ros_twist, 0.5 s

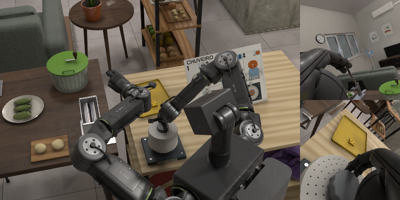R 468 -222 154, 0 1 -100, 76 -65 0, 42, tips 4 13 104, 22 67 105, 5 67 105, -8 36 47, -18 35 43. L 574 -81 441, 65 -37 -67, -75 -15 -64, 76, tips 13 5 104, 20 -84 105, 5 -83 105, -8 -33 56, -18 -33 50. Base. Camera -342 722 1412, 51 -55 -66, -75 -66 -3

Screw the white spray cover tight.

right_twist: {linear: {x: 0.001, y: 0.001, z: 0.016}, angular: {x: 0.00, y: 0.00, z: 0.06}}
right_gripper: {position: 0.048}
right_thumb: {thumb_x: -0.037, thumb_y: -0.057, thumb_z: 0.012}
right_index: {index_x: 0.009, index_y: 0.033, index_z: 0.004}
right_middle: {middle_x: 0.002, middle_y: 0.033, middle_z: 0.007}
right_ring: {ring_x: 0.000, ring_y: 0.000, ring_z: 0.000}
right_little: {little_x: 0.000, little_y: 0.000, little_z: 0.000}
left_twist: {linear: {x: 0.001, y: 0.001, z: 0.000}, angular: {x: 0.00, y: 0.00, z: 0.00}}
left_gripper: {position: 0.076}
left_thumb: {thumb_x: 0.000, thumb_y: 0.000, thumb_z: 0.000}
left_index: {index_x: 0.000, index_y: 0.000, index_z: 0.000}
left_middle: {middle_x: 0.000, middle_y: 0.000, middle_z: 0.000}
left_ring: {ring_x: 0.000, ring_y: 0.000, ring_z: 0.000}
left_little: {little_x: 0.000, little_y: 0.000, little_z: 0.000}
cmd_vel: {linear: {x: 0.000, y: 0.000}, angular: {z: 0.000}}
